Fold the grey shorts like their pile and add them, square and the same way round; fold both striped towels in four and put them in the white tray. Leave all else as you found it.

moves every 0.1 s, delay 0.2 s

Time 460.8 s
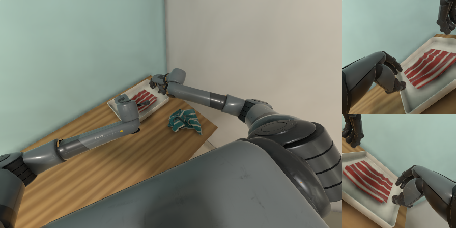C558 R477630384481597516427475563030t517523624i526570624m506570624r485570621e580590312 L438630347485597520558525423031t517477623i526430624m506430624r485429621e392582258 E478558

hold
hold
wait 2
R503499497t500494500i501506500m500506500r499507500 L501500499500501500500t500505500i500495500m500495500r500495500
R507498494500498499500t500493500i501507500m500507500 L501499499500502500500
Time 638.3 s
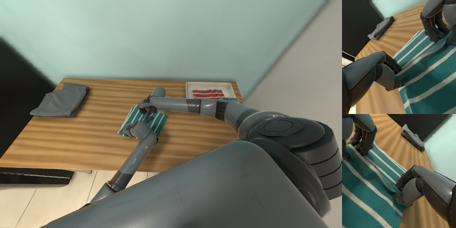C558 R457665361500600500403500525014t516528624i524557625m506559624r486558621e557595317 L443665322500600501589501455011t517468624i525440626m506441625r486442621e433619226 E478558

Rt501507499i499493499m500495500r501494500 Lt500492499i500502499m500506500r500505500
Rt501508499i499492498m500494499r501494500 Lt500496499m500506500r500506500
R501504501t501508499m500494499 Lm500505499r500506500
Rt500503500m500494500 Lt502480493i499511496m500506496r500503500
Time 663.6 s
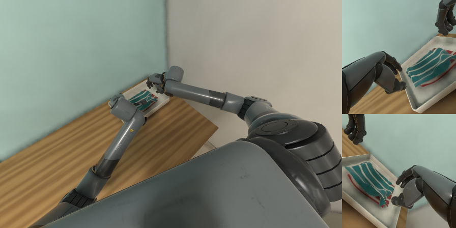C558 R474628382483597517422476557038t517520623i526574624m506574624r485574621e577588315 L436626344485597520558524422032t517477623i526429625m506429624r485429621e424615237 E478558

R490511506503488496500
R491512506503488496500
R491513505503488496500
R491513505504488496500
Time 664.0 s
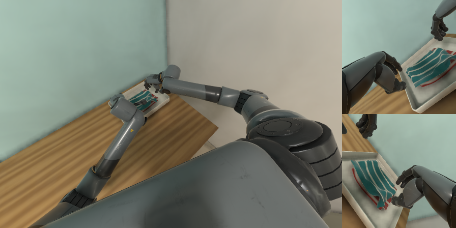C558 R470632385486597518412479543038t517520623i526574624m506574624r485574621e574585319 L436626344485597520558524422032t517477623i526429625m506429624r485429621e424615237 E478558

R490514505505488496500
R490516505505488496500
R490518505506489497500
R491519504506489497500
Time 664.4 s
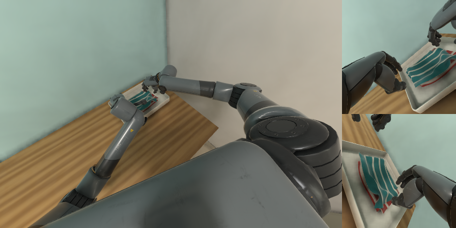C558 R466639387489597522405483525038t517520623i526574624m506574624r485574621e568582323 L436626344485597520558524422032t517477623i526429625m506429624r485429621e424615237 E478558

R492519503505489497500
R492518503505490497500
R493514502504493498500
R496509501502496499500
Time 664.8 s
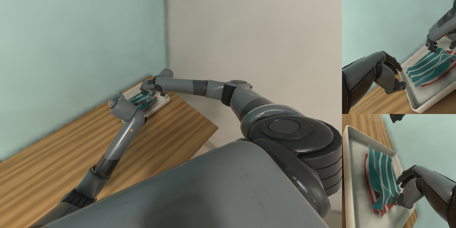C558 R461648390489595528401488505038t517520623i526574624m506574624r485574621e558581326 L436626344485597520558524422032t517477623i526429625m506429624r485429621e424615237 E478558

R498504500501498499500
hold
hold
hold
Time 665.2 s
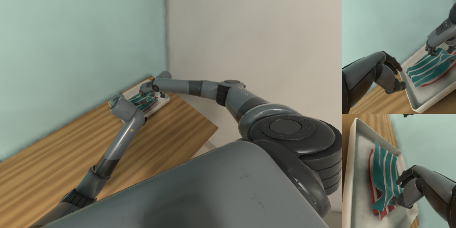C558 R460652390490595531401490498038t517520623i526574624m506574624r485574621e556581327 L436626344485597520558524422032t517477623i526429625m506429624r485429621e424615237 E478558

R500503500
R500506501
R500508501
R499509501
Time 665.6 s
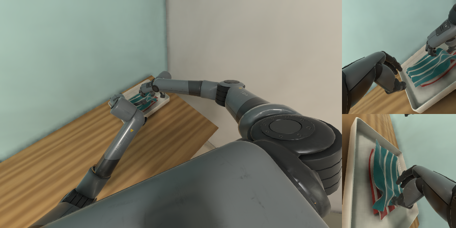C558 R460653390490595531401490499038t517520623i526574624m506574624r485574621e555582326 L436626344485597520558524422032t517477623i526429625m506429624r485429621e424615237 E478558

R499510501
R499510501
R499509500
R500506500
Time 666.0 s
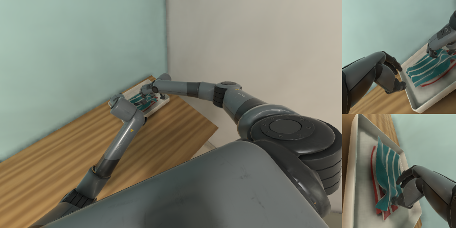C558 R459657391490595531401490499038t517520623i526574624m506574624r485574621e553583326 L436626344485597520558524422032t517477623i526429625m506429624r485429621e424615237 E478558

R500503501
hold
hold
hold
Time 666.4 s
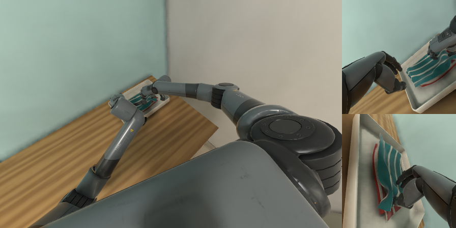C558 R459659391490595531401490499038t517520623i526574624m506574624r485574621e551584325 L436626344485597520558524422032t517477623i526429625m506429624r485429621e424615237 E478558

hold
Rt500503500i500498500m500498500r500497500
Rt500505500i500496500m500496500r500495500
Rt500505500r500494500
Rt500504500i500496500m500496500r500494500
Rt500504500i500496500m500496500r500494500
Ri500496500m500496500r500494500
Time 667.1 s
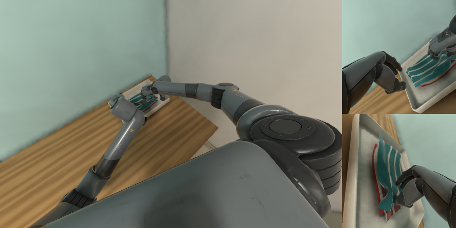C558 R459659391490595531401490499030t517524623i526571624m506570624r485569621e551584325 L436626344485597520558524422032t517477623i526429625m506429624r485429621e424615237 E478558

Rt500503500i500496500m500496500r501494500
Rt500503500i500496500m500496500r501494500
Rt500503500i500496500m500496500r501494500
Rt500504500i500496500m500496500
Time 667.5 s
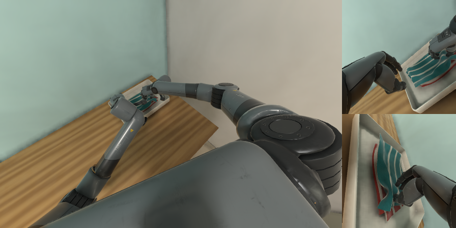C558 R459659391490595531401490499022t517527623i525566624m506565624r486562621e551584325 L436626344485597520558524422032t517477623i526429625m506429624r485429621e424615237 E478558

Rt500504500i500496500m500496500
Rt500504500i500496500m500496500
Rt500504500i500496500m500496500
Rt500504500i500496500m500497500
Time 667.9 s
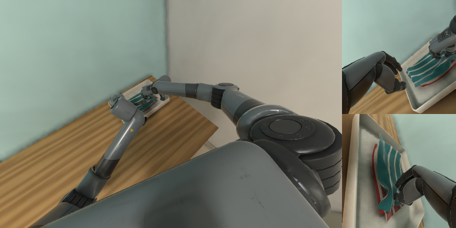C558 R459659391490595531401490499012t517532623i525561624m506560624r487557621e551584325 L436626344485597520558524422032t517477623i526429625m506429624r485429621e424615237 E478558

Rt500506498i500497499m500499500r500497500
Rt502521492i499489496m500495498r500496500
Rt504533484i499482492m500490496
Rt504529484i499483492
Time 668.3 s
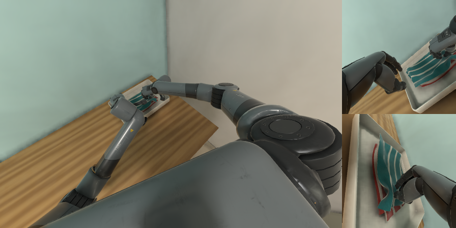C558 R459659391490595531401490499003t517537623i524557624m506557624r487556621e551584325 L436626344485597520558524422032t517477623i526429625m506429624r485429621e424615237 E478558

Rt504525487
Rt505519490i499484493r500498500
Rt504515493i499487495m500498499
Rt503510496i499489496m500499500
Rt503506498i499491497
Rt502503499i499493498m500500501
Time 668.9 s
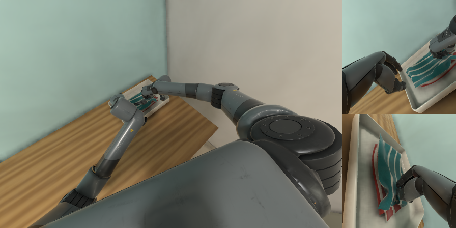C558 R459659391490595531401490499000t516546620i524556624m506552622r487551621e551584325 L436626344485597520558524422032t517477623i526429625m506429624r485429621e424615237 E478558

Rt502501501i500495499m500501501r500499500
Rt502499501i500496499
Rt502498501i500497499
Rt501497501i500497499r500499500
Rt501497501
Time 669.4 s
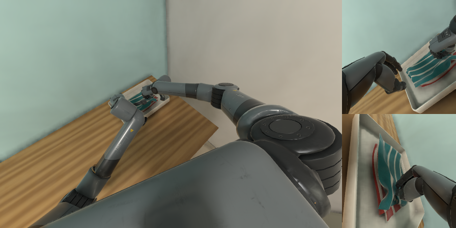C558 R459659391490595531401490499000t516545621i524556625m506552624r487551621e551584325 L436626344485597520558524422032t517477623i526429625m506429624r485429621e424615237 E478558

Rt501497501
Ri500498500m500502501
hold
Rt500498501
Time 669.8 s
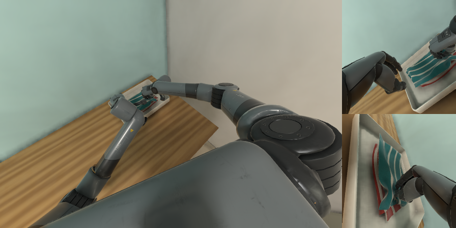C558 R459659391490595531401490499000t517540622i524556625m506552623r487550621e551584325 L436626344485597520558524422032t517477623i526429625m506429624r485429621e424615237 E478558

hold
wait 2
R499500501t501500500r500499500
R498500502
R497499503
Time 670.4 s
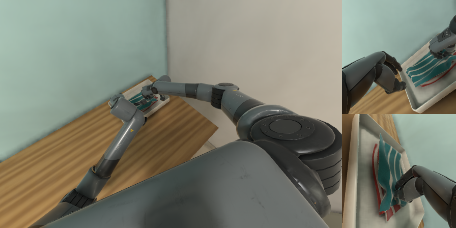C558 R459659391490595531401490499000t516539623i524555625m506553624r487550621e551584325 L436626344485597520558524422032t517477623i526429625m506429624r485429621e424615237 E478558

R496499504
R495499504
R496499504
R496499503
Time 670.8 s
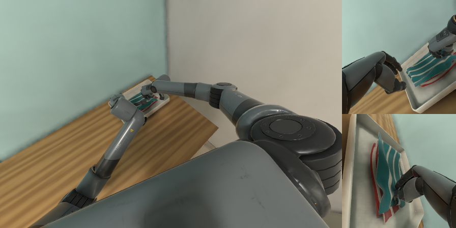C558 R457659393490595531401490499000t517539623i524555625m506553624r487549621e548584326 L436626344485597520558524422032t517477623i526429625m506429624r485429621e424615237 E478558

R496499504
R496499504
R497499502
hold
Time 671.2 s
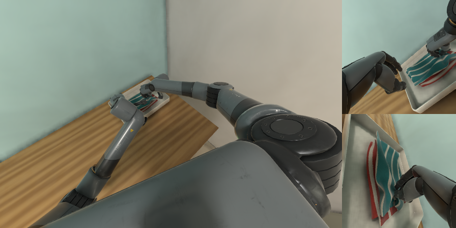C558 R456658394490595531401490499000t517539623i524555625m506554624r487549621e545583326 L436626344485597520558524422032t517477623i526429625m506429624r485429621e424615237 E478558

hold
hold
R500500500501498501500
R500500500502496501500
R500499500504493501500
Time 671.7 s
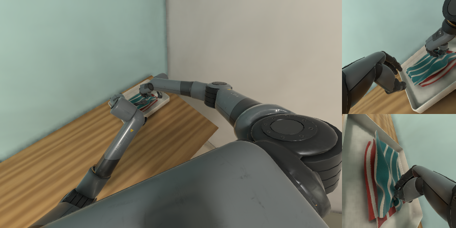C558 R455658395490595531401490499000t517539623i524555625m506554624r487549621e545583326 L436626344485597520558524422032t517477623i526429625m506429624r485429621e424615237 E478558

R501499499505490501500
R502499499505488501500
R501499499505488501500
R500499499506488502500
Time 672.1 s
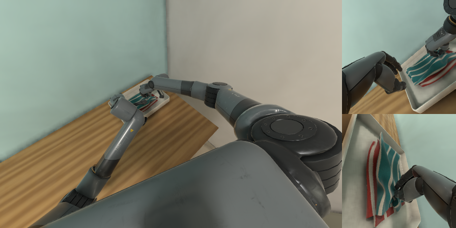C558 R455658395485593535401489488000t517539623i524555625m506554624r487549621e545583326 L436626344485597520558524422032t517477623i526429625m506429624r485429621e424615237 E478558

R501499499506488502500
R501499499505488501500
R500499499505488501500
R500499499506488501500
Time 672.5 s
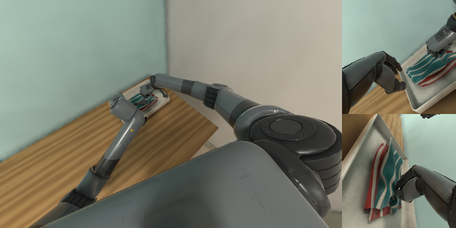C558 R455657394475588539407489466000t517539623i524555625m506554624r487549621e544585325 L436626344485597520558524422032t517477623i526429625m506429624r485429621e424615237 E478558

R501499499506488501500
R501499499505488501500
R501499500505489501500
R501499500504492501500
